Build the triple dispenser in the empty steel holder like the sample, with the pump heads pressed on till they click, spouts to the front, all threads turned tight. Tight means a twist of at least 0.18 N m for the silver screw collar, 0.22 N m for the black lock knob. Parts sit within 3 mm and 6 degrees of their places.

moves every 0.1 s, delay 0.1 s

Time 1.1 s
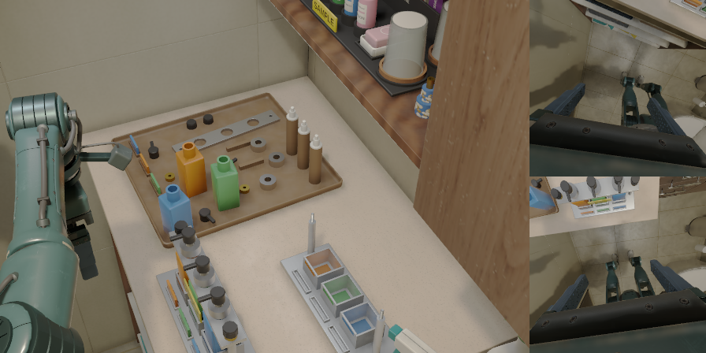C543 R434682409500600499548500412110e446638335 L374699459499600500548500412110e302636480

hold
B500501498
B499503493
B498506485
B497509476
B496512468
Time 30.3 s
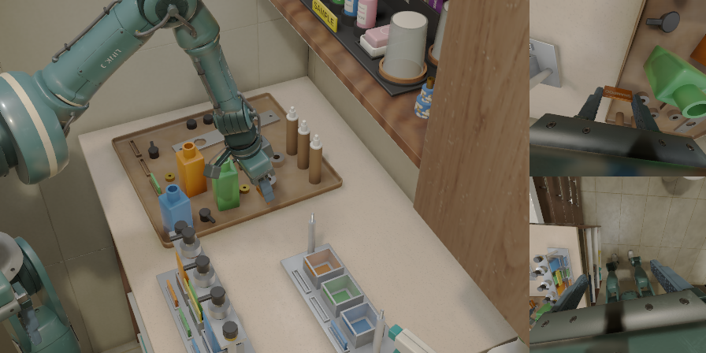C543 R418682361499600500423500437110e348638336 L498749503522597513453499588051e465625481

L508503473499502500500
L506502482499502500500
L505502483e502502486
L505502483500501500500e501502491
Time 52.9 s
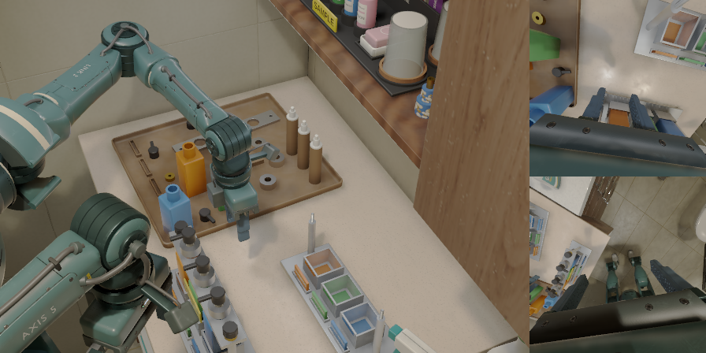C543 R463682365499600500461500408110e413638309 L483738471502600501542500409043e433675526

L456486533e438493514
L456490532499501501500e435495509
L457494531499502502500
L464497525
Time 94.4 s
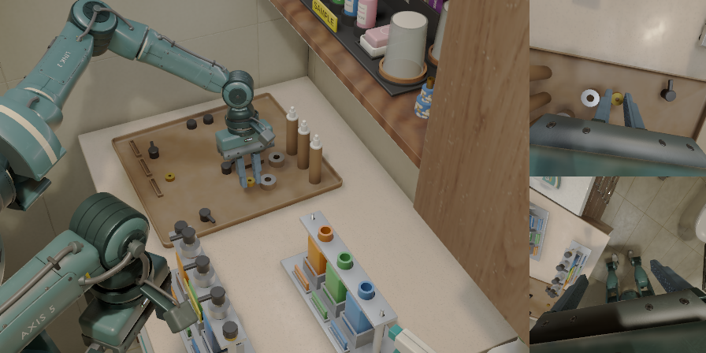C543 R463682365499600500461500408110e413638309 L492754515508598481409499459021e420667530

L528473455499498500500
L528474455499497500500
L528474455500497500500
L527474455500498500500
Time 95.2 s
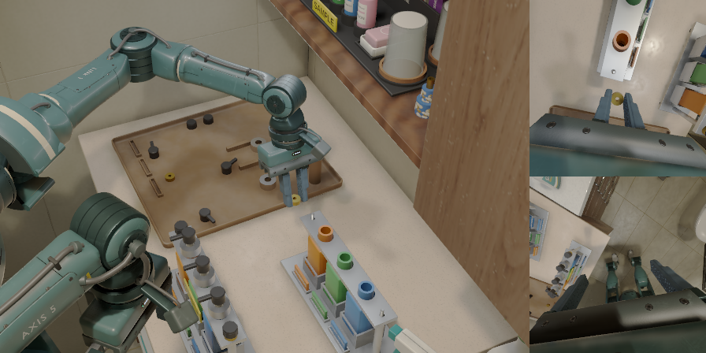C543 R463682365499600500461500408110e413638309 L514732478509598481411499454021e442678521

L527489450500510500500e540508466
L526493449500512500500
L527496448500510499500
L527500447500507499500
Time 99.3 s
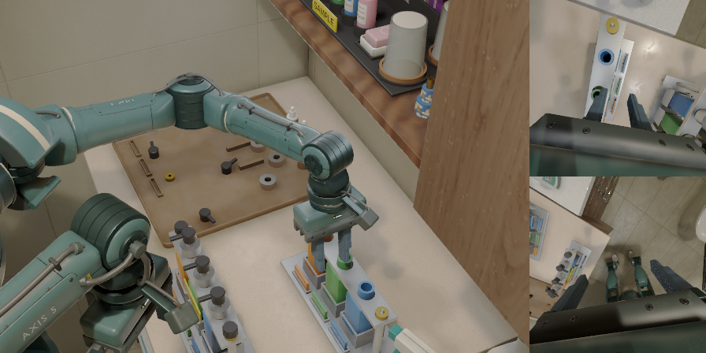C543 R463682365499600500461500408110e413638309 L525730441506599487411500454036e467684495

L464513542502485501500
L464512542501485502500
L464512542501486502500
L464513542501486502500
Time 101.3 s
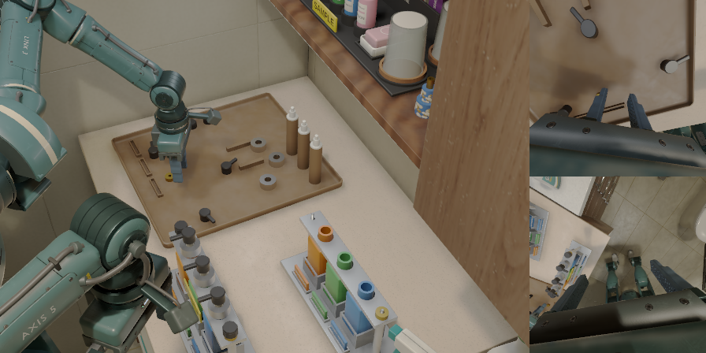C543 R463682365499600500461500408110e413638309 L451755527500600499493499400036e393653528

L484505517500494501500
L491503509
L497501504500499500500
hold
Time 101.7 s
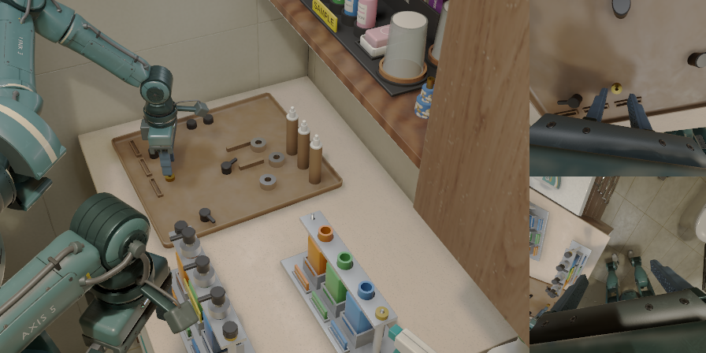C543 R463682365499600500461500408110e413638309 L445757534499600499500499400036e389653528

hold
hold
L500508500
L500516500501499500500
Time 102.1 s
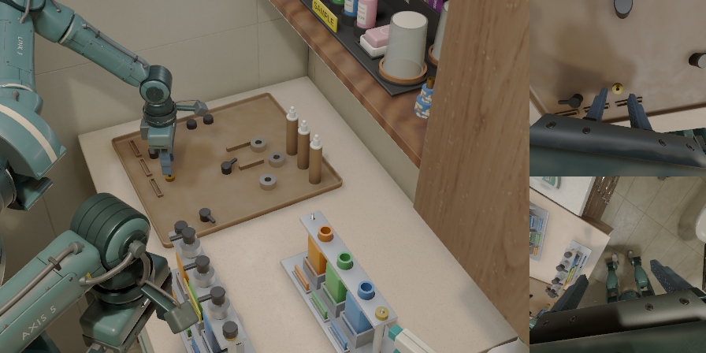C543 R463682365499600500461500408110e413638309 L445757534500600499501499400036e389653528

L500520500
L500518500
L500512500
L500506501
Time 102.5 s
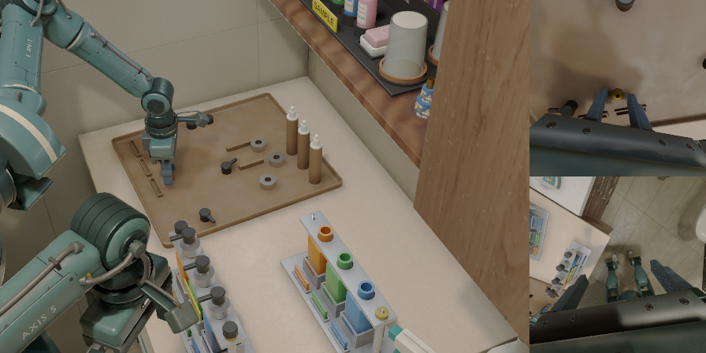C543 R463682365499600500461500408110e413638309 L444765534500600500502500400036e393655529

L500503500
hold
hold
L500500500500500500480
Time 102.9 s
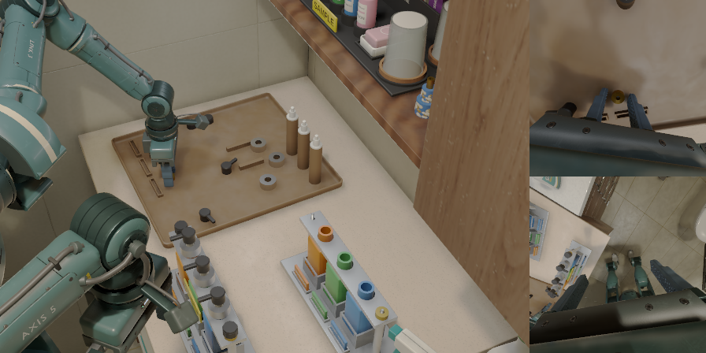C543 R463682365499600500461500408110e413638309 L444766534500600500502500400036e394656529

hold
hold
hold
hold
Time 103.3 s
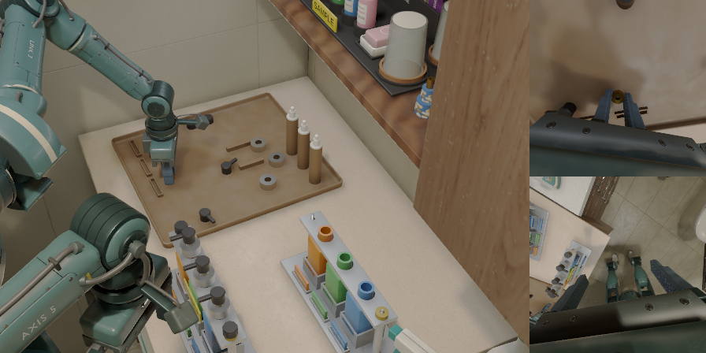C543 R463682364499600500461500408110e413638309 L444766534500600500502500400021e394656529

hold
L502487498
L507474495
L519470485500498500500
L532474474500496500500
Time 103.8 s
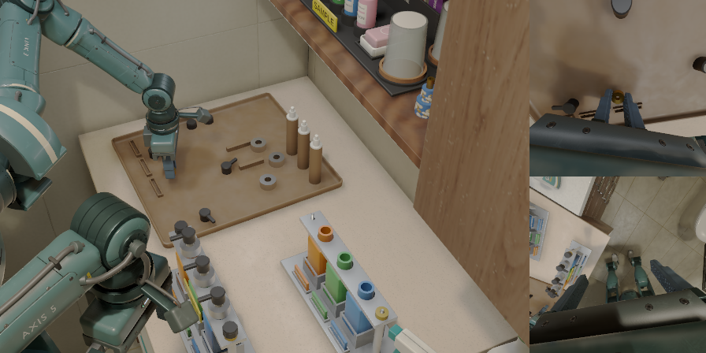C543 R463682365499600500461500408110e413638309 L446759533500600500502500400021e392654529

L541478467500495501500e522505503
L543480466500495501500e526510504
L543481467499495500500e527513504
L542482467499495499500e530514503
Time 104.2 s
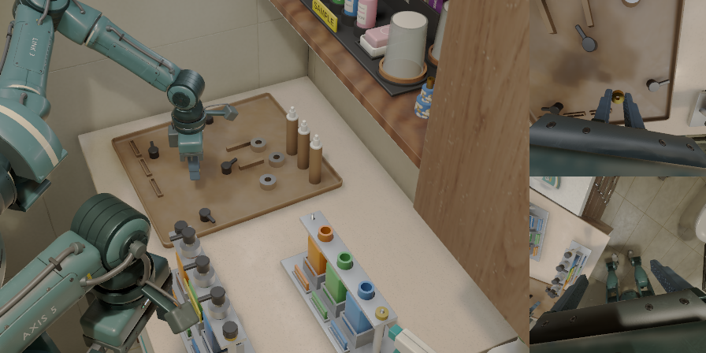C543 R463682364499600500461500408110e413638309 L463750519498600501509501400021e399655529

L543482467500495499500e532516502
L543482466500495500500e537520500
L543482466500494500500
L543481466500494500500
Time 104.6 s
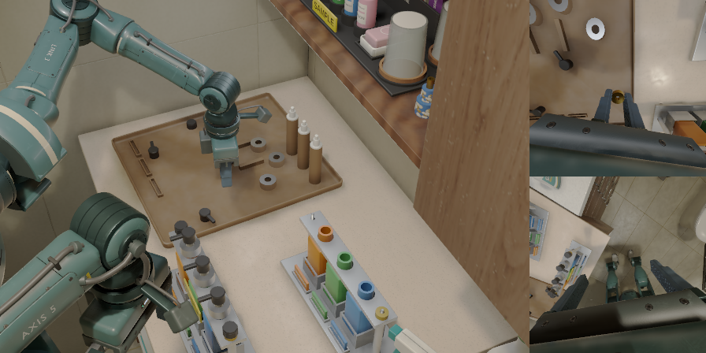C543 R463682365499600500461500408110e413638309 L481743506499600500516500401021e413662530

L542481467500495500500
L542482467500495499500
L543482466500495499500
L543483466500494500500
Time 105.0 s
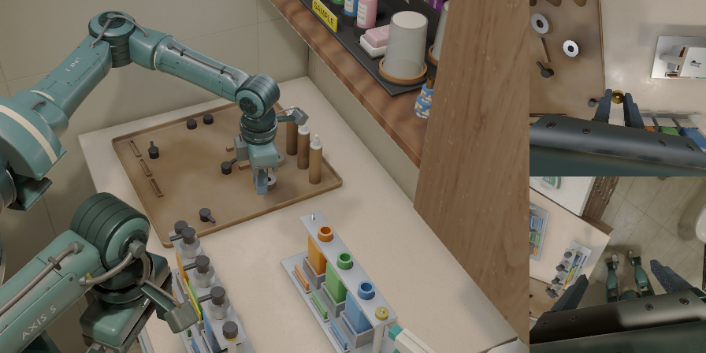C543 R463682365499600500461500408110e413638309 L498735492499600500524501403021e430671527

L543488466500493500500
L541494467500492499500
L534498472500492499500
L525501479500493500500
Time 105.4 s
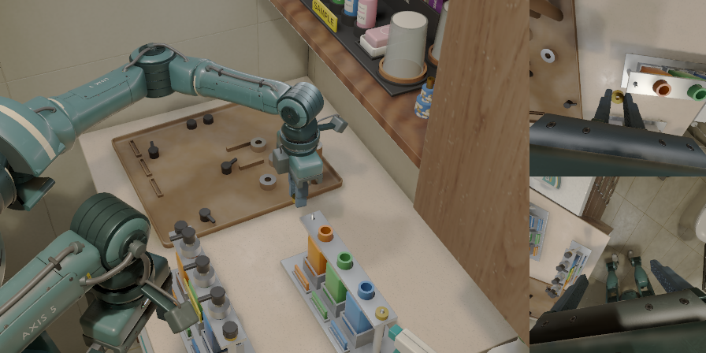C543 R463682364499600500461500408110e413638309 L516730478499600500534500406021e449681516

L514504489
L505505497
L500504501500500499500
L499504500
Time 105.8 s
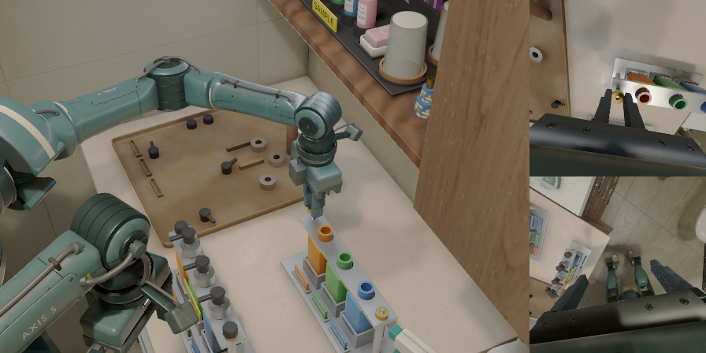C543 R463682365499600500461500408110e413638309 L521732474499600500539501408021e456685510

hold
L500501500
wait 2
L500501500
L500503500
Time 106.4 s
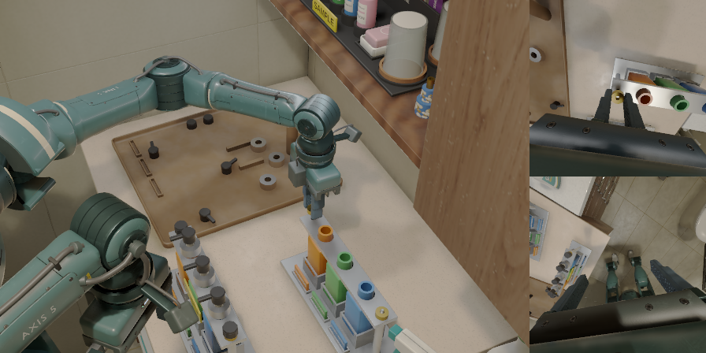C543 R463682365499600500461500408110e413638309 L521733474499600500539500408021e456685510

L500504500
L500505500
L500507500e499499501
L500509500e499499501
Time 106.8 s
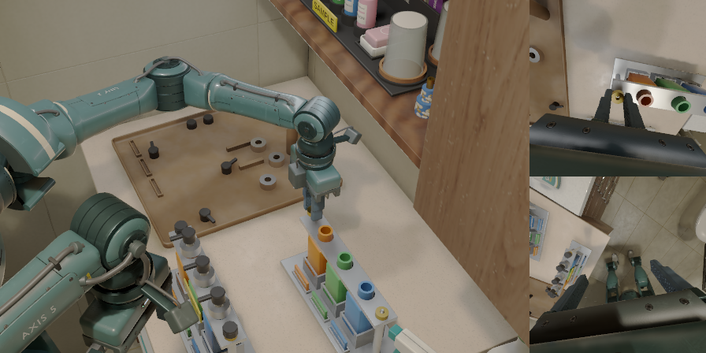C543 R463682365499600500461500408110e413638309 L521734474499600500539500408021e456685510

L500508500e499499501
L500506500
hold
hold
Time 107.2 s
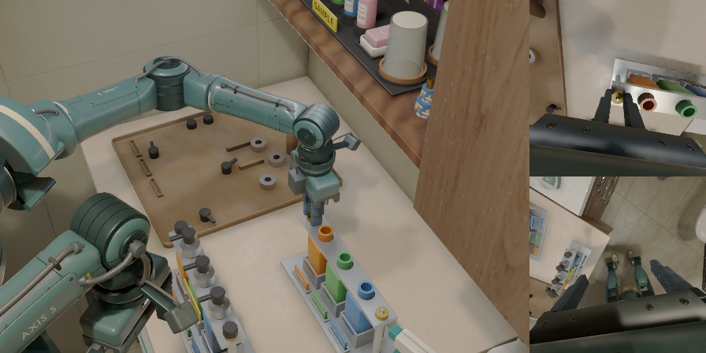C543 R463682365499600500461500408110e413638309 L521737474499600500539500408021e455685510

L500501500500500500510
L500501500500500500509
hold
hold
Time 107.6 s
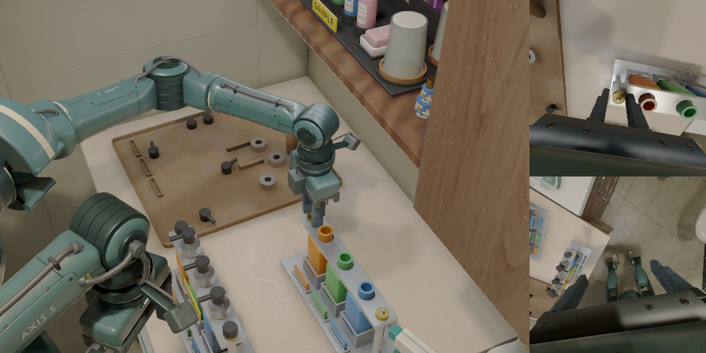C543 R463682365499600500461500408110e413638309 L521737474499600500539500408030e455685510

L500493501
L499480502501499500500
L492476513501494499500
L481487529501488498500
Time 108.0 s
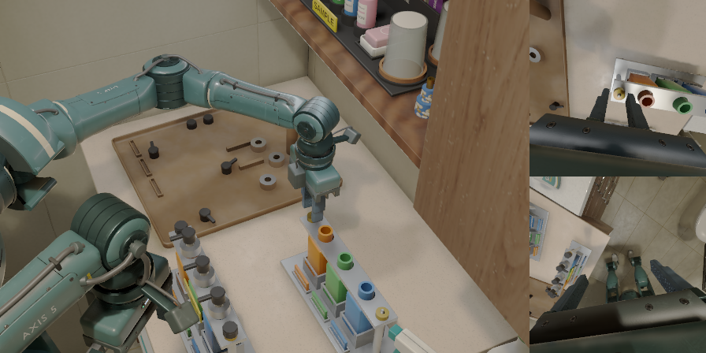C543 R463682365499600500461500408110e413638309 L521734474499600500539501408030e455684510

L473501544501483498504
L470510548500482499500
L470512548500482500500
L469513549500482501500
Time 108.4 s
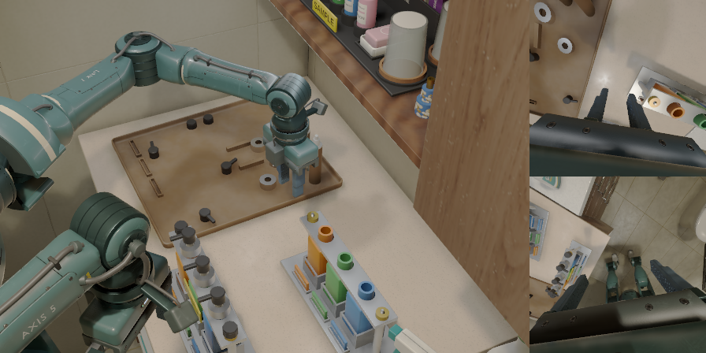C543 R463682365499600500461500408110e413638309 L511732490502600502557501418034e442678521

L469513548499482500500
L469513549499483500500
L469513549500482500500
L469513549500482501500e471483506
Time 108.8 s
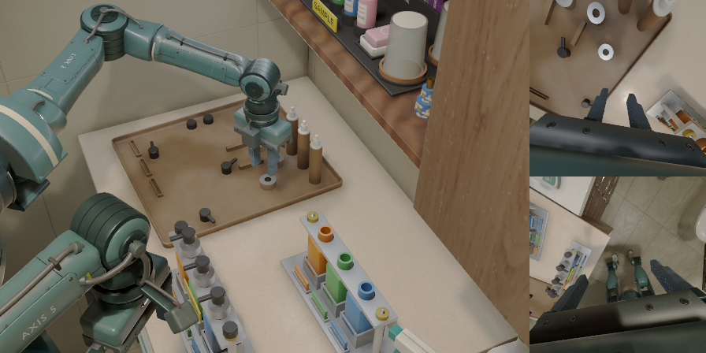C543 R463682365499600500461500408110e413638309 L496738512501600501578500438034e426668528

L469513549500482501500e472488505
L469513549500483500500
L470513548500483500500
L470513548500483500500
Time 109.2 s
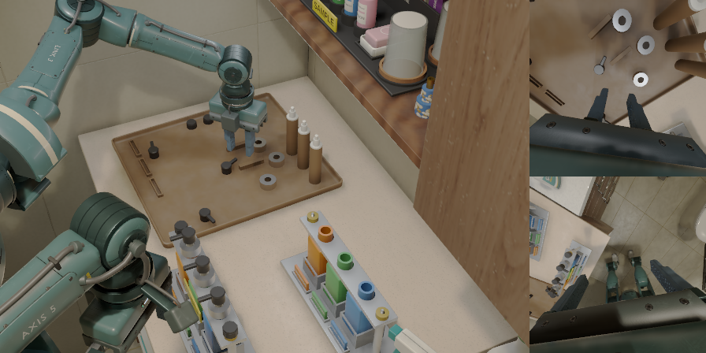C543 R463682365499600500461500408110e413638309 L483744533500600501592500460034e415662530

L470512548500482500500
L469512549500482500500
L469513549499482500500
L469513549499483500500
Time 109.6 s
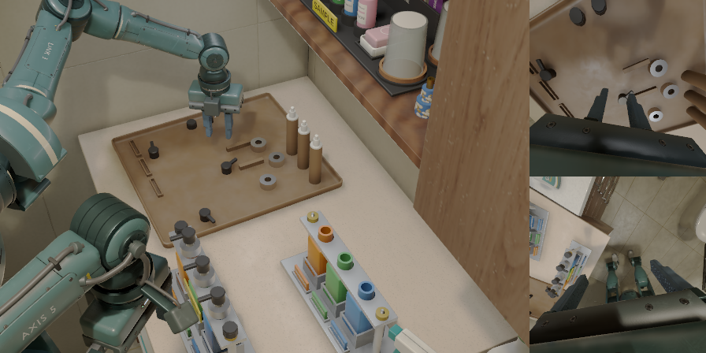C543 R463682365499600500461500408110e413638309 L471749553500600501599500485034e409660530

L470513548500483500500
L470513547500483500500
L474511541500485500500
L479509534500487501500
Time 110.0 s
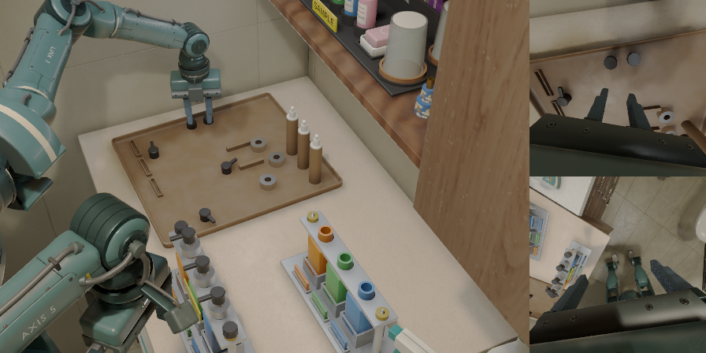C543 R463682364499600500461500408110e413638309 L458755573500600499599500510034e408662531

L486506522501492501500
L493503512501496500500
L497501505
L499500501500499500500
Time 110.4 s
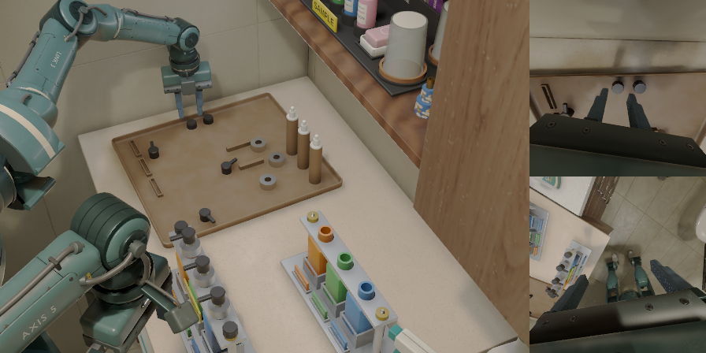C543 R463682365499600500461500408110e413638309 L453757580500600500598500520034e409666531

hold
hold
hold
L501508500500499500500
L501517500500498500500
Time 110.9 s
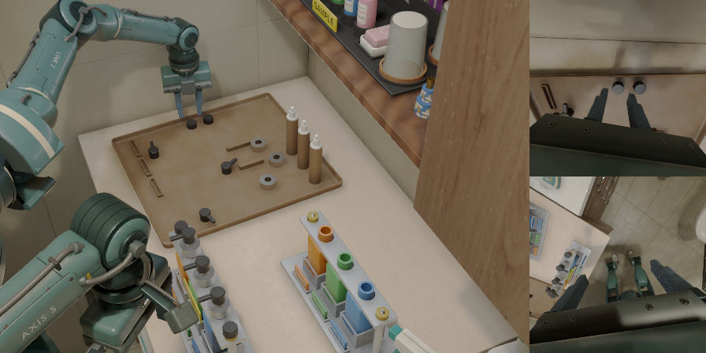C543 R463682365499600500461500408110e413638309 L453757581500600500598500521034e409666531

L501521500
L500518501
L500513500
L500507500
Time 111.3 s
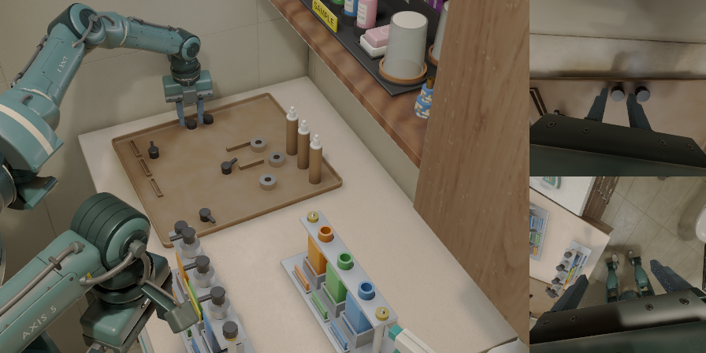C543 R463682365499600500461500408110e413638309 L453764581500600500597501523034e413670531

L500503500
hold
hold
L500500500500500500482
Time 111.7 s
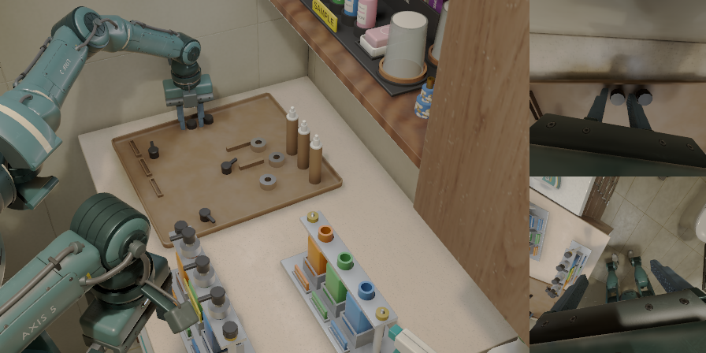C543 R463682365499600500461500408110e413638309 L453766581500600500597501523034e414671531

hold
hold
hold
hold
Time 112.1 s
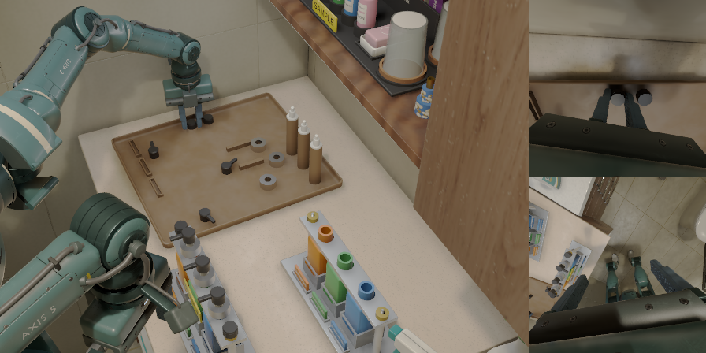C543 R463682365499600500461500408110e413638309 L453766581500600500597501523025e414671531

hold
L502487497
L505474491500499500500
L514472477500498500500
L524477462500497500500
